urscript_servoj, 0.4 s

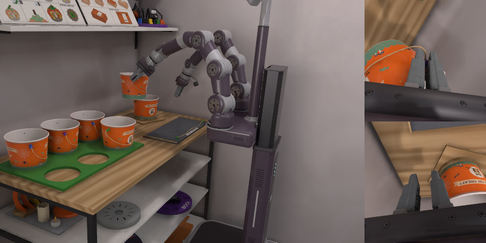R joints 17 18 9 110 12 22 -30, 494 -301 167, 38 -3 -92, -4 100 -5, 22. L joints -20 10 20 82 -45 37 -15, 590 95 313, 68 20 -71, 63 34 70, 10. Torso joints 686. Base. Camera -344 1665 628, 36 -89 -29, -92 -39 6
servoj([0.2914, 0.3101, 0.1563, 1.9155, 0.2173, 0.3817, -0.5280]) # right
rq_move(196) # right
servoj([-0.3523, 0.1766, 0.3553, 1.4376, -0.7782, 0.6479, -0.2699]) # left
rq_move(228) # left
set_torso([0.686])
set_base([0.000, 0.000, 0.0000])

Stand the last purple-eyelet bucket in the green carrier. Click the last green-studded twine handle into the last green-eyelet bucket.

servoj([0.3067, 0.2431, 0.1648, 2.0478, 0.0765, 0.4672, 0.2982]) # right
servoj([-0.1309, 0.0076, 0.4127, 1.6117, -0.8096, 0.5669, -0.2698]) # left
rq_move(255) # left
set_base([0.000, 0.000, 0.0001])
